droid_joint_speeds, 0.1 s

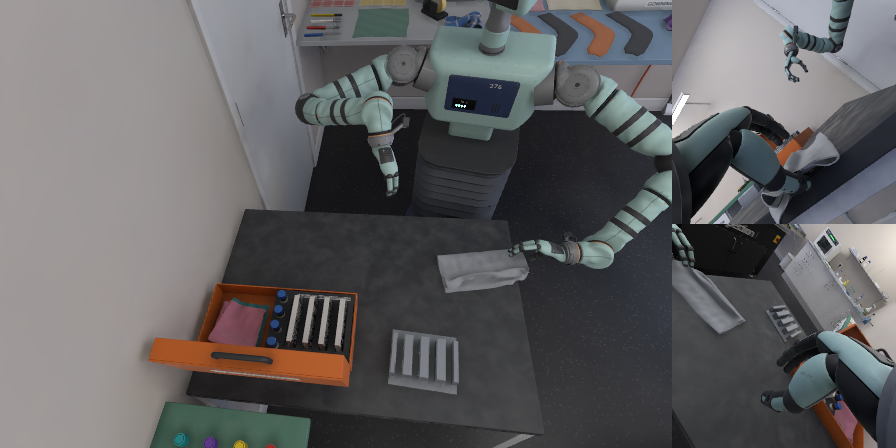R joints 51 65 -23 133 101 -104 72, 427 -182 220, 0 0 -100, 88 47 0, 36, tips 13 15 104, 18 63 105, 3 64 105. L joints 46 71 -81 92 10 60 17, 435 197 33, 24 -75 -61, -20 58 -79, 52, tips 13 -5 105, 18 -70 105, 4 -70 105. Torso joints 244. Base. Camera 1118 -35 1010, -54 -25 -80, -32 94 -8

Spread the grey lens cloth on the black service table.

[0.00, 0.00, 0.00, 0.00, 0.00, 0.00, 0.00, 0.56, 0.000, 0.000, 0.000, 0.000, 0.000, 0.000, 0.000, 0.000, 0.000, -0.01, -0.04, -0.01, -0.09, -0.04, 0.07, -0.01, 0.45, 0.000, -0.011, 0.000, 0.000, 0.016, 0.000, 0.000, 0.016, 0.000, 0.000, 0.000, 0.000, 0.00]
